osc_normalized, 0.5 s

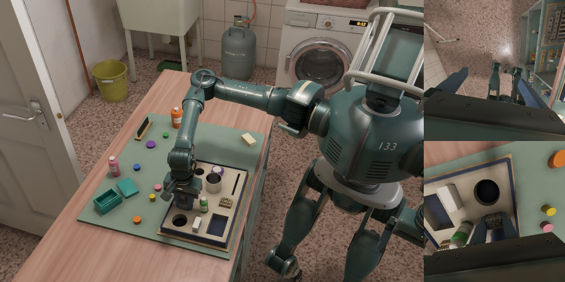R 411 -406 52, 0 0 -100, 33 -94 0, 30. L 363 206 278, 0 0 -100, 0 -100 0, 110. Base. Camera 962 113 1024, -59 -44 -68, -59 81 -1

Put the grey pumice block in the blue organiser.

[-0.001, 0.000, -0.003, 0.000, 0.000, 0.000, 0.25, 0.000, 0.000, 0.000, 0.000, 0.000, 0.000, -1.00, 0.000, 0.000, 0.000]
